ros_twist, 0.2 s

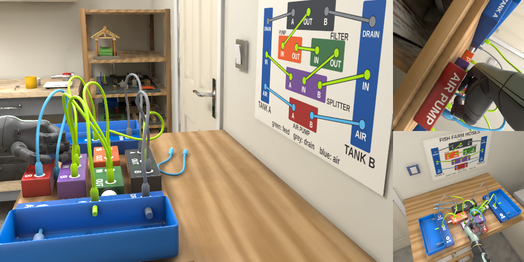R 636 90 77, 58 -80 -18, 79 60 -10, 6, tips 22 39 128, 24 75 130, 8 52 89, -14 48 79. Base. Camera 732 -835 371, 22 94 -25, 97 -23 0

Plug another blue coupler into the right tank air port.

twist: {linear: {x: 0.019, y: -0.020, z: -0.002}, angular: {x: 0.00, y: 0.00, z: 0.00}}
gripper: {position: 0.006}
thumb: {thumb_x: 0.000, thumb_y: 0.000, thumb_z: 0.000}
index: {index_x: 0.000, index_y: 0.000, index_z: 0.000}
middle: {middle_x: 0.000, middle_y: 0.000, middle_z: 0.000}
ring: {ring_x: 0.000, ring_y: 0.000, ring_z: 0.000}
cmd_vel: {linear: {x: 0.000, y: 0.000}, angular: {z: 0.00}}
